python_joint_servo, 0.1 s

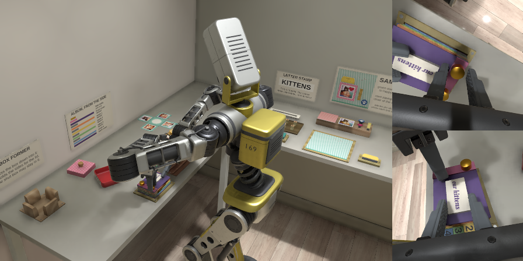R joints 74 14 -106 105 -111 20 0, 306 170 58, -8 82 -57, 100 9 0, 34. L joints 100 73 -121 140 -105 74 -91, 272 254 61, 0 1 -100, -35 94 1, 30. Torso joints 393. Base. Camera -529 1112 1007, 49 -71 -50, -81 -58 3
right.servo_j([1.286, 0.248, -1.856, 1.826, -1.944, 0.349, 0.007])
right.gripper.move(0.034)
left.servo_j([1.740, 1.274, -2.111, 2.445, -1.834, 1.299, -1.585])
left.gripper.move(0.030)
torso.move(0.393)
base.move(0.000, 0.000, 0.000)

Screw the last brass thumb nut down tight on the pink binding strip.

right.servo_j([1.284, 0.249, -1.855, 1.826, -1.951, 0.351, 0.009])
right.gripper.move(0.030)
left.servo_j([1.695, 1.282, -2.061, 2.442, -1.834, 1.312, -1.114])
